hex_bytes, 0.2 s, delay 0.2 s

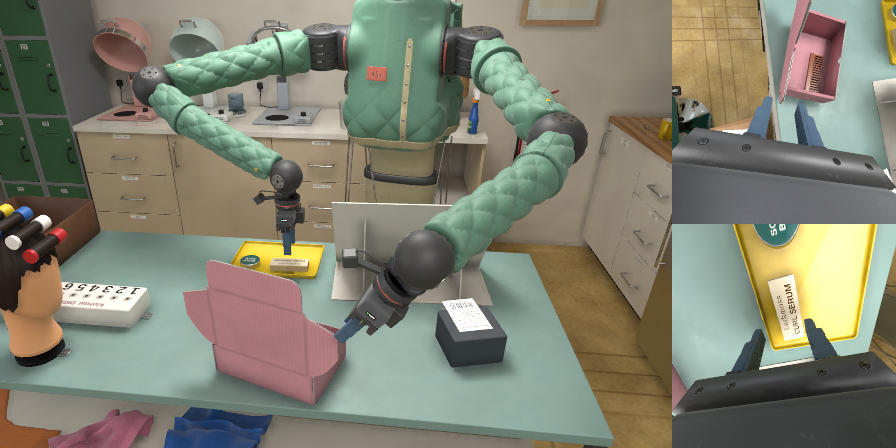R -135 672 1199, -1 100 1, 8 -1 100, 56. L 18 536 665, -53 81 26, 42 -1 91, 33. Base. Camera 1638, 0 45 89, 100 0 0

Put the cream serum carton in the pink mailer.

81F84C90F7FC7FD7E37E2800800800800800800B3B800800800
